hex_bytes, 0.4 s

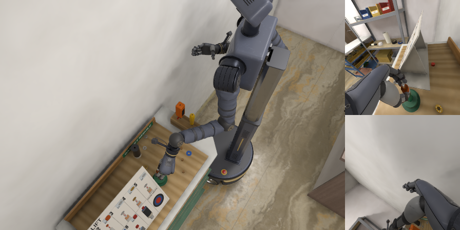R 150 1121 1058, -34 -28 -90, -91 -15 39, 96, tips 15 -12 123, 21 106 124, 4 106 125, -13 107 122, -28 104 102. L -105 1342 450, -38 93 3, 8 0 100, 22, tips 14 -26 124, 24 -63 125, 5 -63 126, -10 -43 56, -22 -42 51. Camera 1500, -2 86 51, 100 2 0

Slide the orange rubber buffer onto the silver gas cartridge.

8008008008008008000008008008008008008008008008008008008008008008008008008008008008009CA80C83B8007FF7A980080D7A47F380481F868807821857
